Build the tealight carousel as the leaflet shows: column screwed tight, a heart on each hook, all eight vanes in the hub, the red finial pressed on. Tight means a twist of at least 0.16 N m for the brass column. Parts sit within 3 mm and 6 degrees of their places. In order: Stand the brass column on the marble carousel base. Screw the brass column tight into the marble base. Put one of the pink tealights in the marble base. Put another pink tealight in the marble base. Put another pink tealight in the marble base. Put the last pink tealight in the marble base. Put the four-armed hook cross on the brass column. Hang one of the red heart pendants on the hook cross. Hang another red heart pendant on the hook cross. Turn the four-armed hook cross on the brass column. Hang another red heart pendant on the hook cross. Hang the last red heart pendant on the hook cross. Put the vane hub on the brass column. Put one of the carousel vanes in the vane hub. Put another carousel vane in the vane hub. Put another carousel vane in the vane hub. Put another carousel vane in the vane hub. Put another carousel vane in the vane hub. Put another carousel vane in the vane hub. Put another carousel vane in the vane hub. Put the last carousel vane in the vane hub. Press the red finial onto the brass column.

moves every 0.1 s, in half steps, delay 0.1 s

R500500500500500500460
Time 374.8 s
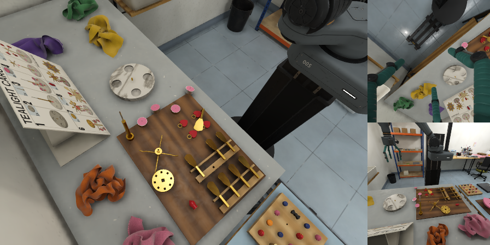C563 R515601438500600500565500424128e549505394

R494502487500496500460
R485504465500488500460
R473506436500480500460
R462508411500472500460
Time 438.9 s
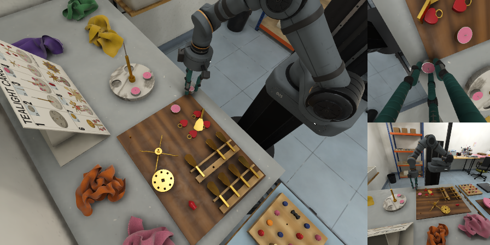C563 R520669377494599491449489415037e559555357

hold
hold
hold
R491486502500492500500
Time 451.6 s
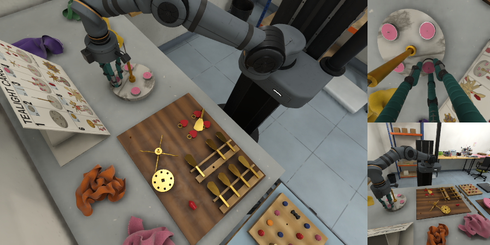C563 R443664379501600500525499403036e499574370

R500514500
R500510500
R500504500500500500511
hold
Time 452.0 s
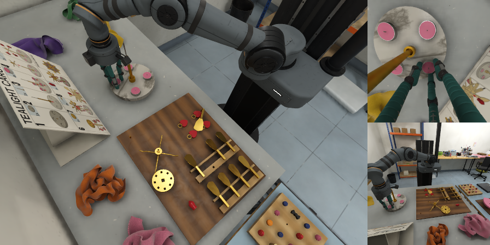C563 R443666380501600500525499403037e498575370

hold
hold
hold
hold
R500478500
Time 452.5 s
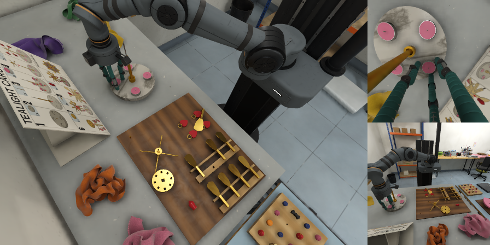C563 R443666380501600500525499403048e498576370

R502458496500498500489
R512458484500492500500
R523470466500486500500
R540478436500474500500e538474453
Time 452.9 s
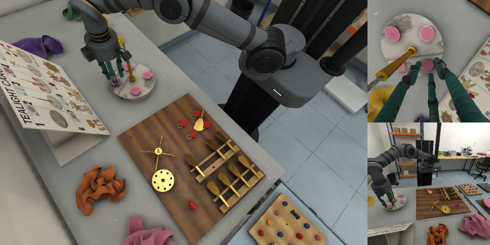C563 R444659377500600499529499404041e500571369

R554480416500464500500
R563480402500458500500
R565478401500456500500
R565478401502456499500
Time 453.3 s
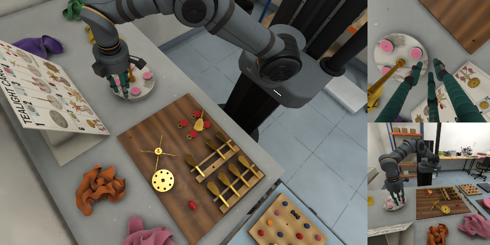C563 R456654358499600499555500416037e511563357

R565480398500456497500
R566480397500456497500
R568480398500456500500
R565482401500456500500e556482446
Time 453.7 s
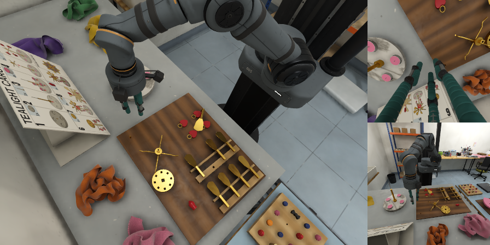C563 R470649335499600499580500439037e525554343

R565486398499456498500
R560492402499460498500
R557498410502462499500
R546504428502470499500
